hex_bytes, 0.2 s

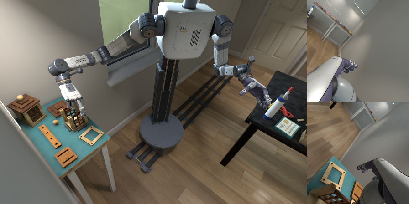R -343 658 584, -6 96 -28, 78 -12 -61, 96, tips 15 -12 123, 24 104 125, 6 106 125, -10 40 66, -21 39 60. L 517 496 570, -55 13 -83, -83 1 55, 96, tips 15 12 123, 21 -106 124, 4 -106 125, -13 -107 122, -28 -104 102. Base. Camera 815, 6 70 71, 100 -8 0

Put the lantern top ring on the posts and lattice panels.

8129DA85385C92C754000800800800800800800800800800800800800800800800800800800800800800000800800800800800800800800800800800800800800800800800800
